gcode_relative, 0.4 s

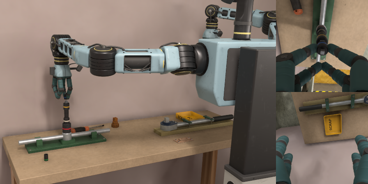R 539 -182 366, 0 0 -100, 0 100 0, 112, tips 19 -66 131, 19 66 131, -19 66 131, -19 -66 131. L 411 606 219, -2 1 -100, -98 -22 2, 13, tips 19 15 130, 19 -14 130, -19 -6 127, -19 5 127. Base. Camera -997 817 568, 91 -36 -23, -36 -93 3

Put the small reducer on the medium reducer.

T2 G91 G1 X0.0 Y0.5 Z-5.4 A0.1 B-0.4 C0.0 S0.0
